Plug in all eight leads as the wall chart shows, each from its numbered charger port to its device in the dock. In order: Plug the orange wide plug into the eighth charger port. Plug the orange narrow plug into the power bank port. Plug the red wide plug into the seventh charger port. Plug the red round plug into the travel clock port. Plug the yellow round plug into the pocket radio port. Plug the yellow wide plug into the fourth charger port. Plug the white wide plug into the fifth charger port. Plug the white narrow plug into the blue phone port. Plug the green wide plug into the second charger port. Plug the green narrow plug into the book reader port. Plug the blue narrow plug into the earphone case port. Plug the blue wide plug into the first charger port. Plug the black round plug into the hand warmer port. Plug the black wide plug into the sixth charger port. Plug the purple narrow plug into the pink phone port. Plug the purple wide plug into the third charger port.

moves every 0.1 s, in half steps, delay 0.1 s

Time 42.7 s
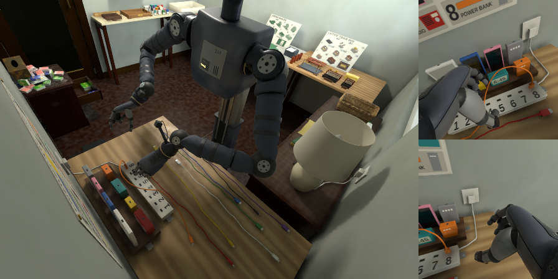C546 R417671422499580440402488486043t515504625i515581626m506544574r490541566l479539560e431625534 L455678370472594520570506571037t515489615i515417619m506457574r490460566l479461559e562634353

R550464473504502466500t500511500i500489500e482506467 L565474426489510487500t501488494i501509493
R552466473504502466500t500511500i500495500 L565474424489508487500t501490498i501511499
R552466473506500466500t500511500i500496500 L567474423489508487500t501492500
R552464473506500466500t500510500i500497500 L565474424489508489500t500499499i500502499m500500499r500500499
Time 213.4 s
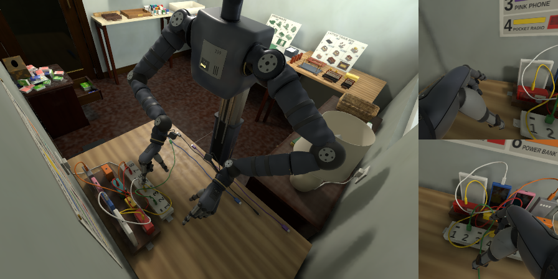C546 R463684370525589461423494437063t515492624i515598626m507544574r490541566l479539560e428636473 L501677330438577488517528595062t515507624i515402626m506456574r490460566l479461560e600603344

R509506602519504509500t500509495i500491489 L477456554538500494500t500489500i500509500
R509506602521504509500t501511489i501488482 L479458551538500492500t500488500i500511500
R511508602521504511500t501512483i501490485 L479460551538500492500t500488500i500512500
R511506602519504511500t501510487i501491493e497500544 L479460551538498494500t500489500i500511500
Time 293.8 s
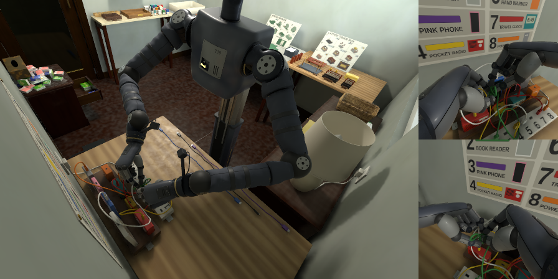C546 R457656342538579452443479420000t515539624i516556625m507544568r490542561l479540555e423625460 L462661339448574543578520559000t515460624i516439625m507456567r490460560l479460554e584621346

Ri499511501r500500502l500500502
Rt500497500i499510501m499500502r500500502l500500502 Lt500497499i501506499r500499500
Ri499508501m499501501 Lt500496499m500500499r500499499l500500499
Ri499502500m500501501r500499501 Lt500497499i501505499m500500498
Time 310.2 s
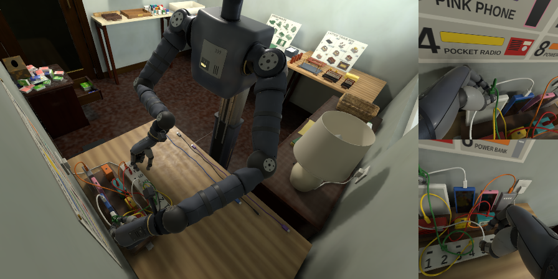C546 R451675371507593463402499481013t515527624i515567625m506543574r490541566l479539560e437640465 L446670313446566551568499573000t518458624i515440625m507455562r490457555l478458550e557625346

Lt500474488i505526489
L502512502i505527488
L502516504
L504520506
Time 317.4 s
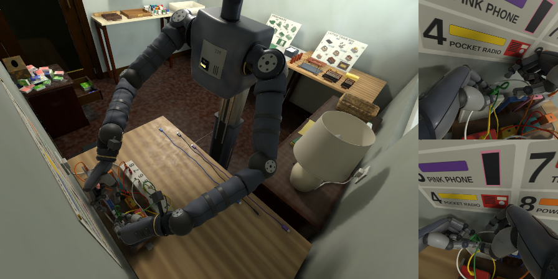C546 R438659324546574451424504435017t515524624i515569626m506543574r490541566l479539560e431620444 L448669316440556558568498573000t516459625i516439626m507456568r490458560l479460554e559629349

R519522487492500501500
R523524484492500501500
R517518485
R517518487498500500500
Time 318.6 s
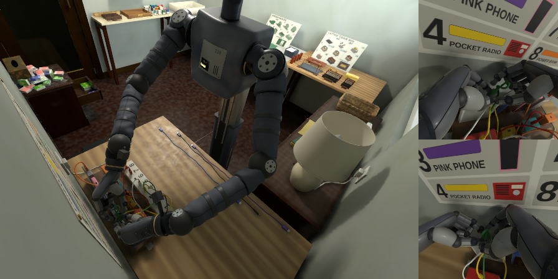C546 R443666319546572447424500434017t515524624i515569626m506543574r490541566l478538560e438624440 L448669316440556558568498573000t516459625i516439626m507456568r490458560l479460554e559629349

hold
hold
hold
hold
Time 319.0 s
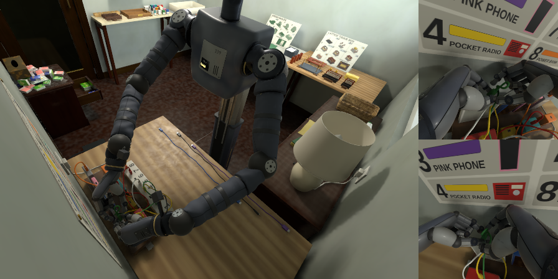C546 R443666319546572447424500434017t515524624i515569626m506543574r490541566l478539560e438624440 L448669316440556558568498573000t516459625i516439626m507456568r490458560l479460554e559629349

hold
hold
hold
hold
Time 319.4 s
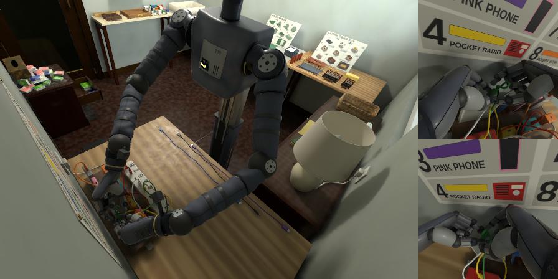C546 R443666319546572447424500435017t515524624i515569626m506543574r490541566l478539560e438624440 L448669316440556558568498573000t516459625i516439626m507456568r490458560l479460554e559629349

hold
hold
hold
hold
hold
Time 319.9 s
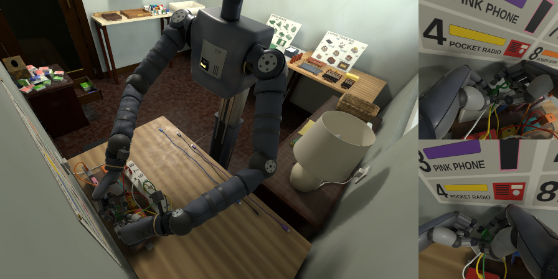C546 R443666319546572447424500435017t515524624i515569626m506543574r490541566l478539560e438624440 L448669316440556558568498573000t516459624i516439626m507456568r490458560l479460554e559629349

hold
hold
hold
hold
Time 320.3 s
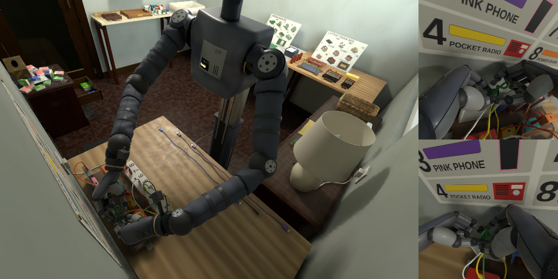C546 R443666319546572447424500435017t515524624i515569626m506543574r490541566l478539560e438624440 L448669316440556558568498573000t516459624i516439626m507456568r490458560l479460554e559629349

hold
hold
hold
hold
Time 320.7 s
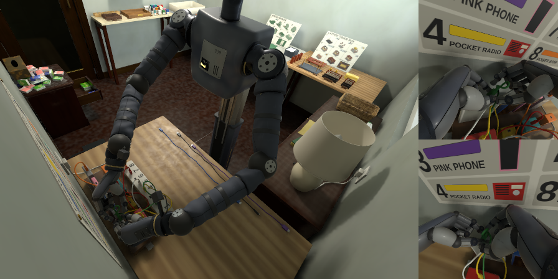C546 R443666319546572447424500435017t515524624i515569626m506543574r490541566l478539560e438624440 L448669316440556558568498573000t516459624i516439626m507456568r490458560l479460554e559629349

hold
hold
hold
hold
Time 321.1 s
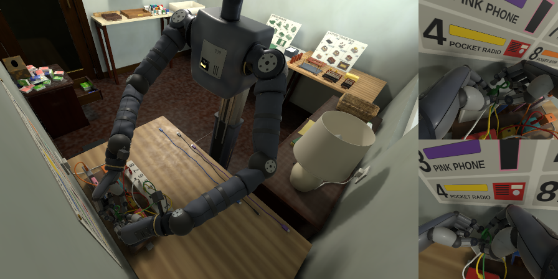C546 R443666319546572447424500435017t515524624i515569626m506543574r490541566l478539560e438624440 L448669316440556558568498573000t516459624i516439626m507456568r490458560l479460554e559629349

Rt500505500i500495500
R502502500
Rt500505500i500494500
R502504498500500502500t500505500i500494500
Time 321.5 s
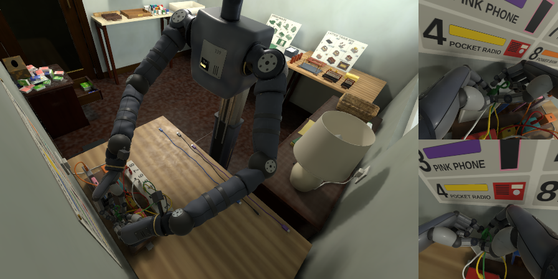C546 R444666319546572447424500434010t515529624i515565626m506543574r490541566l478539560e438624440 L448669316440556558568498573000t515459624i516439626m507456568r490458560l479460554e559629349

R502502498t500504500i500494500
Rt500505500i501494500
Rt500506500i501493500
Rt500507499i501493499
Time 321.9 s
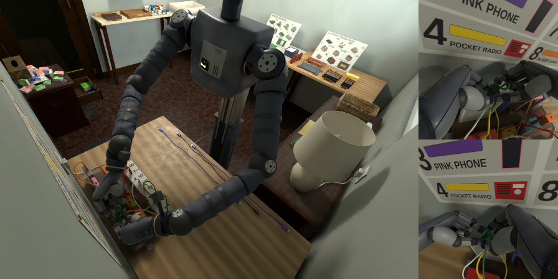C546 R444666318545572447424500434004t515532625i516559626m506543574r490541566l478539560e438624440 L448669316440556558568498573000t515457624i516439626m507456568r490458560l479460554e559629349

Rt500508499i501492499
Rt500506499i501492498
Rt501507498i501493498 Lt503496499
Rt502513496i502489496m500500498r500500498l501500498
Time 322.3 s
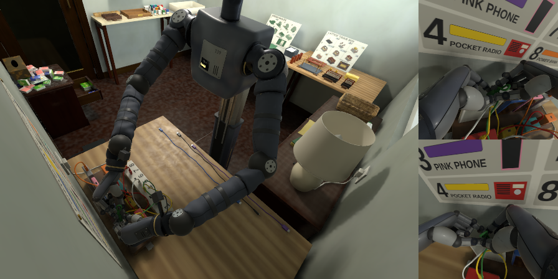C546 R444666319545572447424500434000t514533626i516553626m506543574r490541566l478539560e438624440 L448669316440556558568498573000t514458624i516440626m507456568r490458560l479460554e559629349

Rt502518495i502487495m500500497r500500497
Rt502519495i502487495m500500497r500500497l501500497
Rt502520494i502487495m500500497r500500497 Lt504493498i500505498
Rt503521494m500500497r500500497l501500498
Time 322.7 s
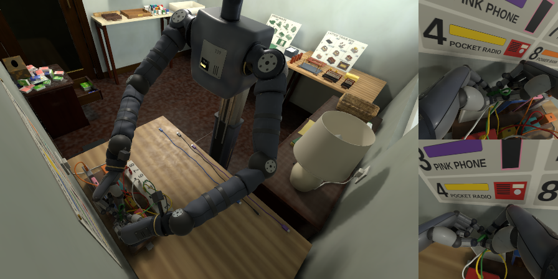C546 R444666319545572447424500434000t513532626i517550625m506543571r490541563l479539557e438624440 L448669316440556558569498573000t513460625i516440626m507456568r490458560l479460554e559629349

Rm500500497r500500497l501500498
hold
Rm500500497r500501497l500500498
hold
Rm500500497r500501498l500500498
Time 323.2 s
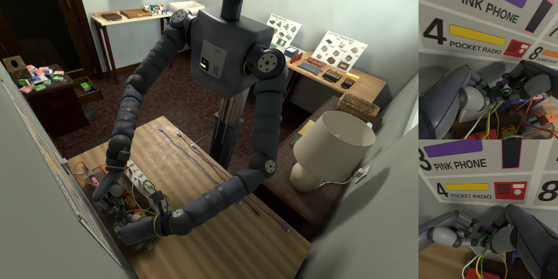C546 R444666318545572447424500434000t513532626i517550625m506544567r490541559l479540554e438624440 L448669316440556558569498573000t513460625i516440625m507456568r490458560l479460554e559629349

Lt503496499i500503500
Rm500501498r500501498l500501498 Lt500499500i500501500
Lt500501500i500499500
Lt501502500i500497500
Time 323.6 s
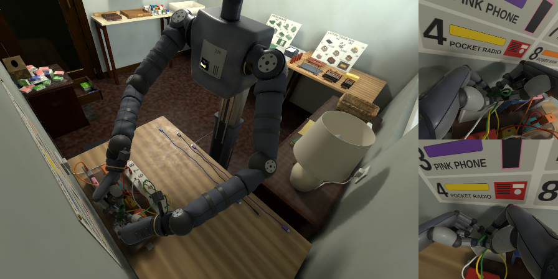C546 R444666318545572447424500434000t513532626i517550625m506544564r490542557l479540552e438624440 L448669316440555558568498573000t512461625i515440626m507456568r490458560l479460554e559629349

Lt501503500i499496500
Ri502487495m500501499r499501500l500501500 Lt502509500i500494500m500500501r500500501l500500501
Lt503516499i500492499m500501503r500501503l500500502
Lt504517499i500496500m500501504r500502503l500500503
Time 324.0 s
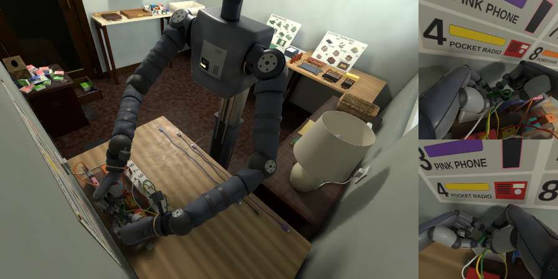C546 R444666318545572448425500434001t513532626i517550625m506545563r490542556l478541551e438624440 L448669316440556558568498573004t512464624i515434626m507456568r490458560l479460555e559629349

Lt505514499i500499500r500502503l500500502
Lt503505500m499500502r500500502l500500502
Lt500497501m499500502r500500502
Lt499495501
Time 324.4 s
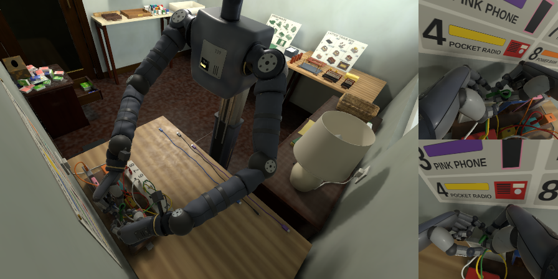C546 R444666318545572447424500434001t512532626i517550625m506546563r490543556l478541551e438624440 L448669316440555558569498573020t516480624i515431625m506457572r491460564l478460558e559629349

Lm500499502r500500502l500501501
hold
L504496496
L515486487t500499500
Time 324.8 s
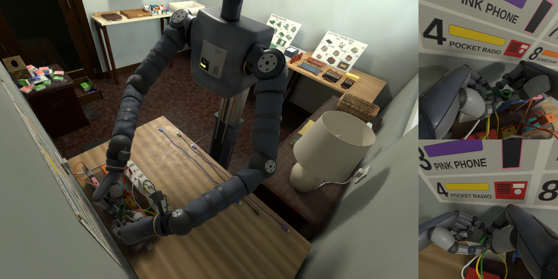C546 R444666318545572447424500434001t512532626i517550625m506546562r490543556l478541551e438624440 L448669316440556558569498573016t515475624i516431625m506456574r491460566l478461559e559629349

L525478480500500498500l501500501
L535478482500498498500
L543482489498494494500e551476483
L558484496491486485500
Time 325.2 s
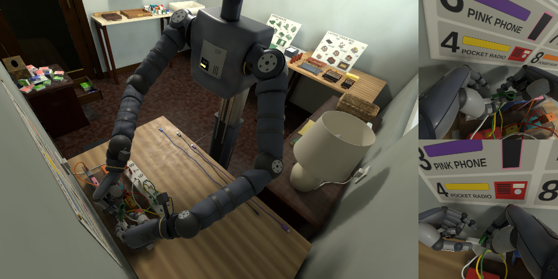C546 R444666318545572447424500434001t512532626i517550625m506546562r490543556l478541551e438624440 L454665312440556557567498574015t515474624i516431625m506456574r491460566l479461560e564627347

L572482501487480479500
L585484509486478477500
L587492514486476475500
L583504517484476475500
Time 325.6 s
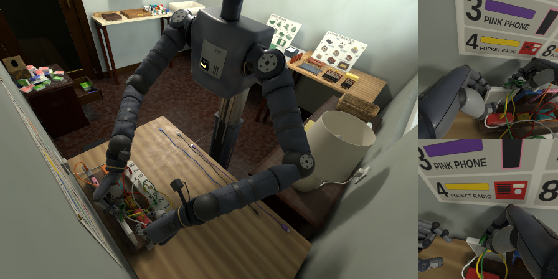C546 R444666318545572447424500434001t512532626i517550625m506546562r490543556l478541551e438624440 L470662313443571542555495583015t515474624i516431625m506456574r491460566l479461560e582615342

L577516519484476475500
L573524519484474475500
L571530519484474475500
L571532519486474475500
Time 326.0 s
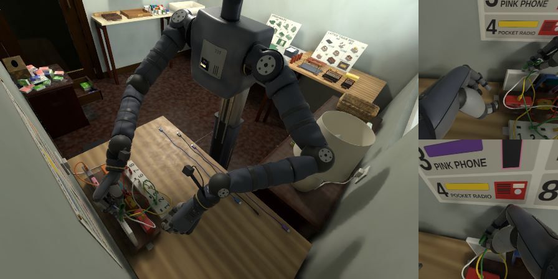C546 R444666318545572447424500434001t512532626i517550625m506546562r490543556l478541551e438624440 L487667316451584523538497592015t515474624i516431625m506456574r491460566l479461560e596611345

L565530518486476477500
L551524515489482483500
L535516510493488488500
L516510503497494492500
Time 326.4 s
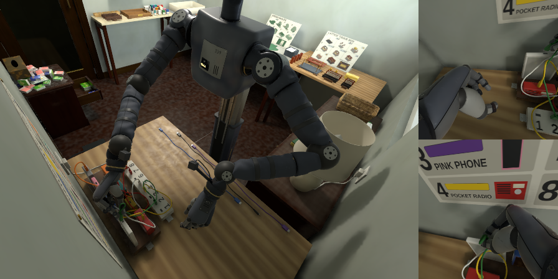C546 R444666318545572447424500434001t512532626i517550625m506546562r490543556l478541551e438624440 L500672320461592509524501597015t515474624i516431625m506456574r491460566l479461560e603611349

L504504500
hold
hold
R502498498510504499500
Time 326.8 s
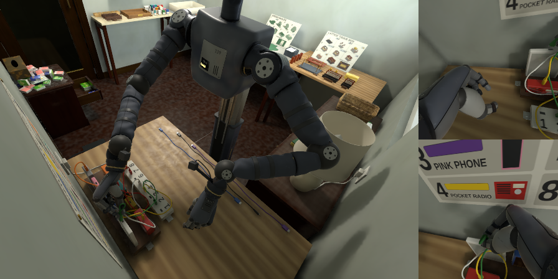C546 R444666318545572447424500434001t512532626i517550625m506546562r490543556l478541551e438624440 L501673320463593508522501597015t515474624i516431625m506456574r491460566l479461560e603611350

R502498496522506501500e500466470
R503496492532508502500e501442452
R501498490536510502500e508430443
R501498490538510502500e528432438 L500500500
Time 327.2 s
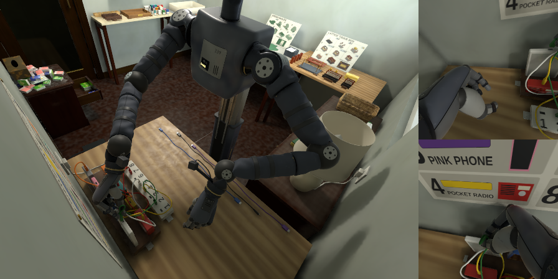C546 R444666318543580458421510439001t512532626i517550625m506546562r490543556l478541551e439617435 L501673320463593508522501597015t515474624i516431625m506456574r491460566l479461560e603611350

R499498492536510504500e546438437
R500496494530508502500e553450444
R500496496520506503500
R500498498512504501500
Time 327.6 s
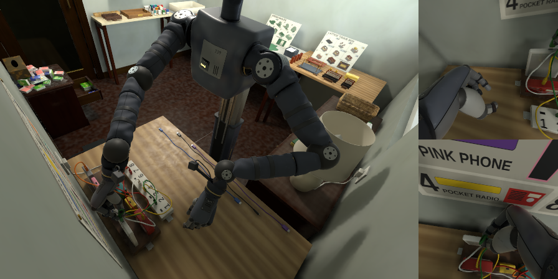C546 R444666316539589475417522448001t512532626i517550625m506546562r490543556l478541551e447605422 L501673320463593508522501597015t515474624i516431625m506456574r491460566l479461560e603611350

hold
hold
hold
R500500502496498504500
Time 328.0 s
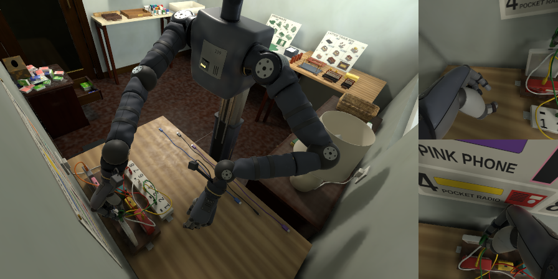C546 R444666316539590478417524450001t512532626i517550625m506546562r490543556l478541551e451602419 L501673320463593508522501597015t515474624i516431625m506456574r491460566l479461560e603611349

R502502502493498509500
R502502502493498509500
R500502502494498506500
R502502502496498504500
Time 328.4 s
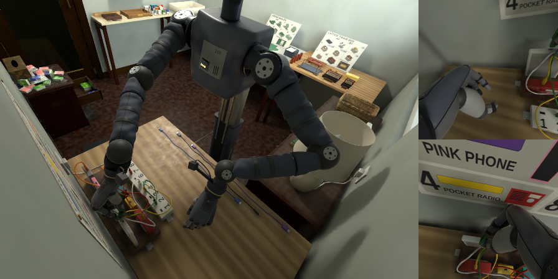C546 R444666316534590475416517448001t512532626i517550625m506546562r490543556l478541551e448604421 L501673320463593508522501597015t515474624i516431625m506456574r491460566l479461560e603611349

hold
R500500500
hold
hold
hold
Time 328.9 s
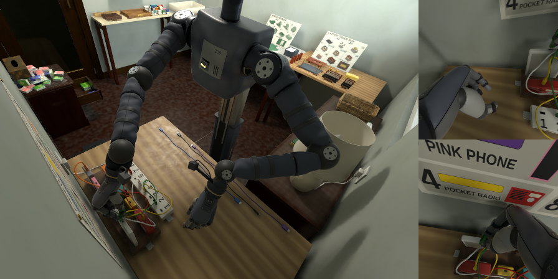C546 R444667317533591474416516448001t512532626i517550625m506546562r490543556l478541551e447605422 L501673320463593508522501597015t515474624i516431625m506456574r491460566l479461560e603611349

R502500500
R502502500
R500504500
R500506500
R500510502
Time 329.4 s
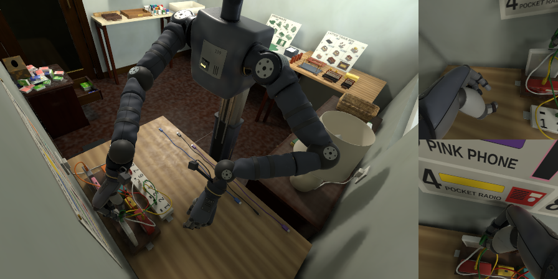C546 R444667316533591474416515447000t512532626i517550625m506546562r490543556l478541551e447605422 L501673320463593508522501597015t515474624i516431625m506456574r491460566l479461560e603611349

R500512502
R498514502
hold
hold
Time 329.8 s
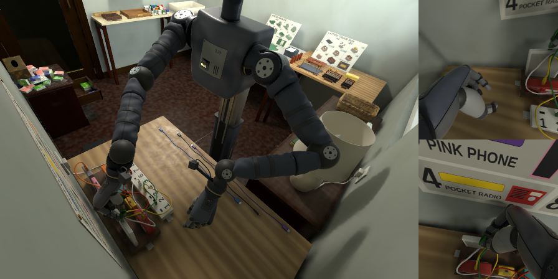C546 R444667316533590473416515447000t512532626i517549625m506546562r490543556l478541551e448605422 L501673320463593508522501597015t515474624i516431625m506456574r491460566l479461560e603611349

R500508500
R500502500
R500500500
R500498500
R502496502
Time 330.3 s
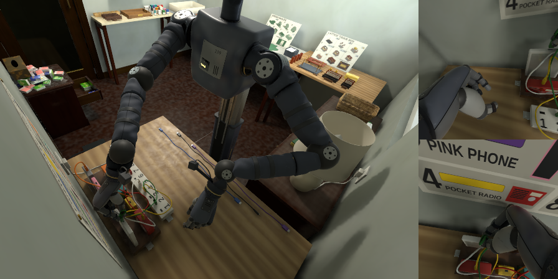C546 R444667316533591474416516447000t512532626i517549625m506546562r490543556l478541551e447605422 L501673320463593508522501597015t515474624i516431625m506456574r491460566l479461560e603611349

hold
hold
hold
hold
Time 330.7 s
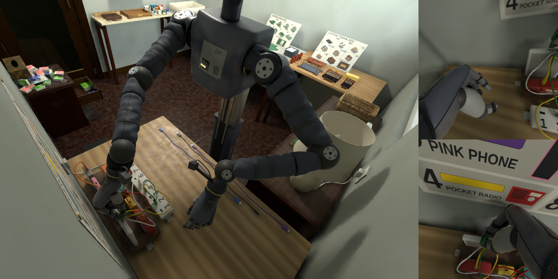C546 R445667317533591474416516448000t511532626i517549625m506546562r490543556l478541551e447605422 L501673320463593508522501597015t515474624i516431625m506456574r491460566l479461560e603611349

R500502500
R500506500
R500508502
R500510502
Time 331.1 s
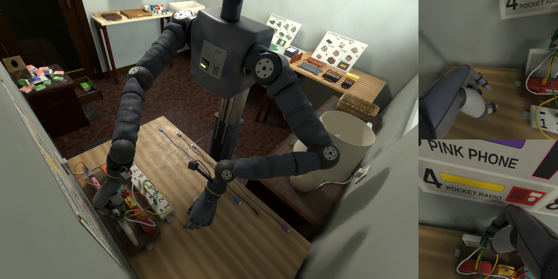C546 R445667317533591474416516447000t511532626i517549625m506546562r490543556l478541551e447605422 L501673320463593508522501597015t515474624i516431625m506456574r491460566l479461560e603611349

R498512502
R498514502
hold
hold
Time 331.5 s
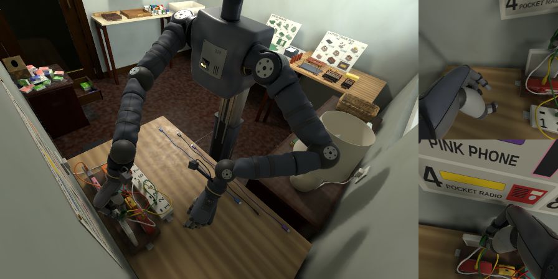C546 R445667317533590473416515447000t512532626i517549625m506546562r490543556l478541551e447605422 L501673320463593508522501597015t515474624i516431625m506456574r491460566l479461560e603611349

hold
hold
hold
R496512500502494500500
R496512498502488500500
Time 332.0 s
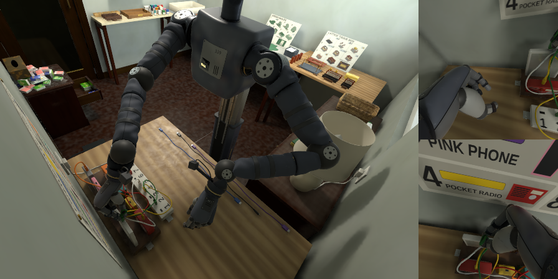C546 R445668317533590473416515447000t511532626i517549625m506546562r490543556l478541551e447606422 L501673320463593508522501597015t515474624i516431625m506456574r491460566l479461560e603611349

R496512498500486500500
R498512498500486502500
R496512498502488500500
R496512498502488500500
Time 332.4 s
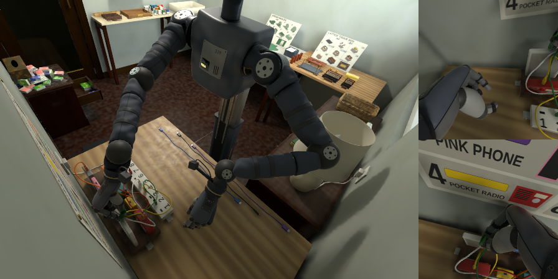C546 R445668316536590477422515440000t512531626i517548625m506546562r490543556l478541551e448605422 L501673320463593508522501597015t515474624i516431625m506456574r491460566l479461560e603611349

R498512498500492500500
hold
hold
hold
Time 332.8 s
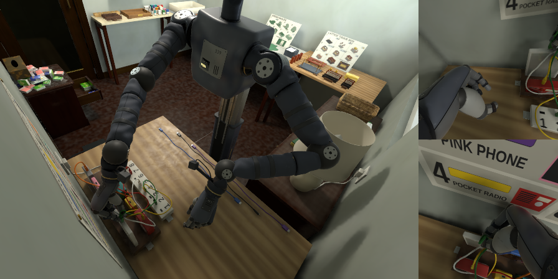C546 R444668316537590479425515435001t512531626i517548625m506546562r490543556l478541551e449605421 L501673320463593508522501597015t515474624i516431625m506456574r491460566l479461560e603611349

L479496487503508508500
L460490475507518516500
L446484465509524519500
L440482464511526521500
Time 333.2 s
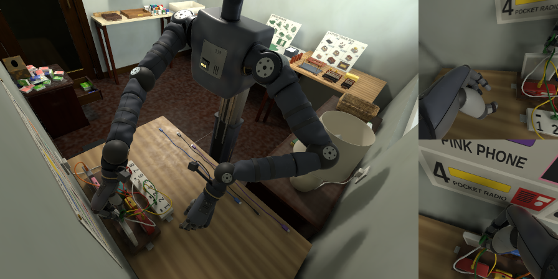C546 R444668316537590478425515435001t512531626i517548625m506546562r490543556l478541551e449605421 L497672318459590512528500596015t515474624i516431625m506456574r491460566l479461560e602611349

L435480462512528525500
L437480462512528525500
L440486466510526523500
L442492470509522521500e449510485
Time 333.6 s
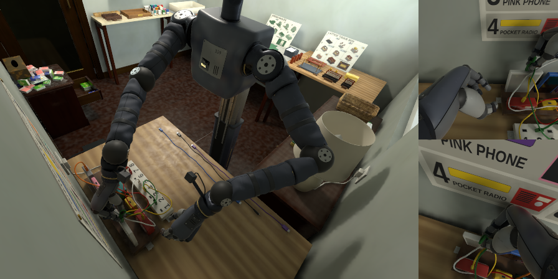C546 R444668316537590478425515435001t512531626i517548625m506546562r490543556l478541551e449605421 L484667311449581529547499588015t515474624i516431625m506456574r491460566l479461560e594610344

L440502474507518518500e442532496
L437510480505516516500
L433516484505516514500
L435520488507516514500
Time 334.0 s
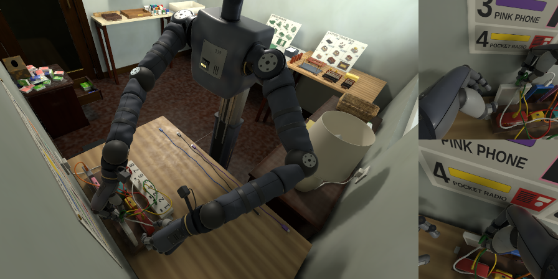C546 R444668316537590478425515435001t512531626i517548625m506546562r490543556l478541551e449605421 L471667306443572540559502580015t515474624i516431625m506456574r491460566l479461560e582615342

L443522492505514512500
L456522497503510510500
L466520504
R500512502 L477522510
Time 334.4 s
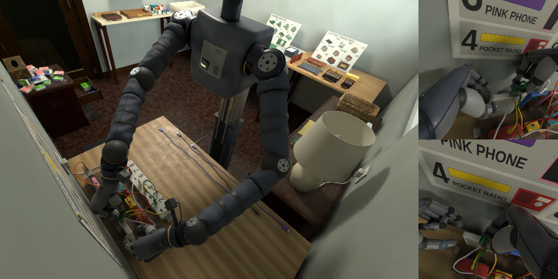C546 R444668316537590478425515435001t512531626i517548625m506546562r490543556l478541551e449605421 L459670305442565549567504574015t515474624i516431625m506456574r491460566l479461560e566624345

L486516507500500500500
hold
hold
hold
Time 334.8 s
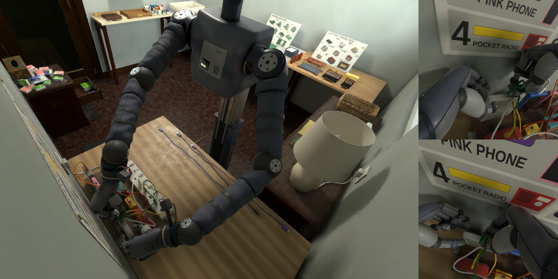C546 R444668316537590478425515435001t512531626i517548625m506546562r490543556l478541551e448605422 L456673307441564550568505574015t515474624i516431625m506456574r491460566l479461560e562626347

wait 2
L498504496
hold
L498502496
hold
